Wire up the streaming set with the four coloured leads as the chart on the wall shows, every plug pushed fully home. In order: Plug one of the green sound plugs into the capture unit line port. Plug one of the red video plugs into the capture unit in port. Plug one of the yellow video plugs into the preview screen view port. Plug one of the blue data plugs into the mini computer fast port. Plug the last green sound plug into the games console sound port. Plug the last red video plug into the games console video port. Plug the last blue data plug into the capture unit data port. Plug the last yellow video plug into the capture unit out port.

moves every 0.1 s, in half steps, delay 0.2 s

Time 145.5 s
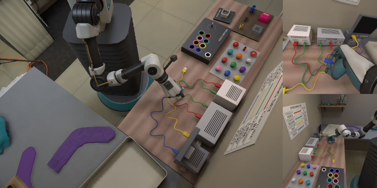C565 R532731354539591517540500408004t518533606i519559609m507545563r490543556l478542551e429721374

R500496454500542500500t500507497
R499496455500542500500
R499496455499542498500
R501498456498542501500
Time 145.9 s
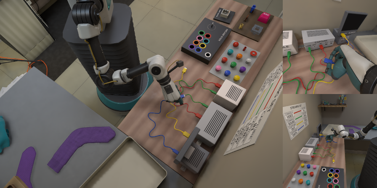C565 R532731344542591505513500401004t518533606i519559608m507545563r490543556l478542551e436723377

R501500456498542501500
R501502456498542501500
R500510454499542498500
R500516454499542498500
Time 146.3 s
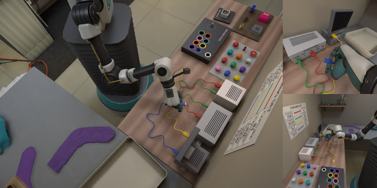C565 R533732335541591493485499401004t518533607i520559608m507545563r490543556l478542551e445722380

R500524454498542501500
R501530456498540501500
R502532460500536500500
R500530464499532498500
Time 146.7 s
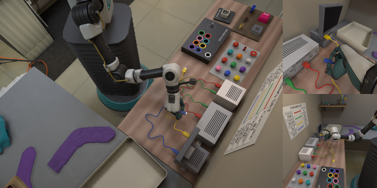C565 R533737325538591481458498409004t518533607i520559608m507545563r490543556l478542551e453721382

R499522474499526498500t500508496i500491495
R499514484498518501500
R498506494
R497500499500502500500
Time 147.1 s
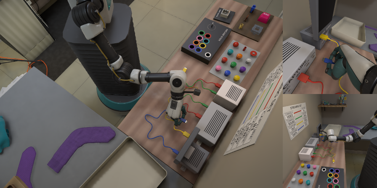C565 R533742319534590475443499418004t518533607i518559608m507545563r490543556l478542551e458719382

hold
hold
hold
hold
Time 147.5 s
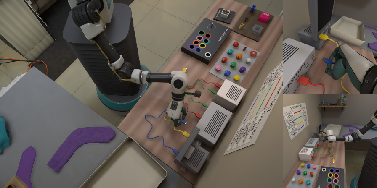C565 R533743318534591474441498419004t518533607i518559608m507545563r490543556l478542551e459718382

hold
R507504496498498501500
R517510489497496502500
R524516482497496502500
R525516480496496501500
R522514483496496501500
